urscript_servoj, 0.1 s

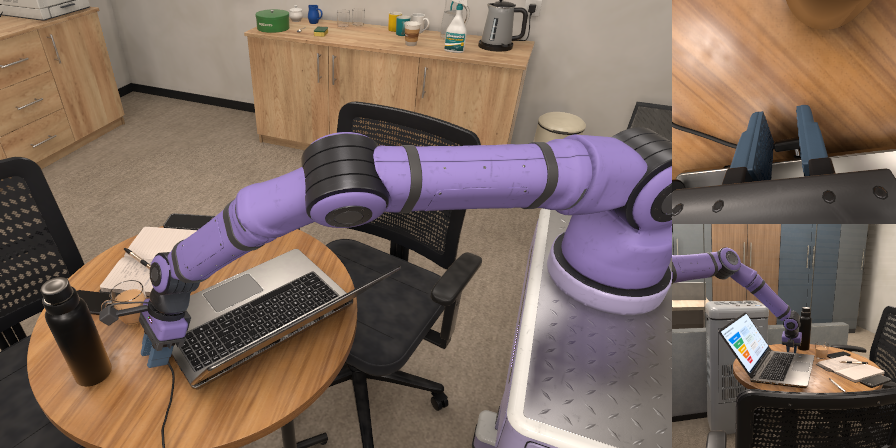R joints -36 80 -30 64 77 40 93, 986 266 25, 21 35 -91, 87 -50 0, 25. Camera 405 724 805, 32 -75 -58, -92 -39 0
servoj([-0.6240, 1.3916, -0.5297, 1.1088, 1.3404, 0.7015, 1.6167])
rq_move(188)

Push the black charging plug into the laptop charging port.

servoj([-0.6311, 1.3956, -0.5479, 1.1084, 1.3150, 0.7133, 1.6446])
rq_move(213)
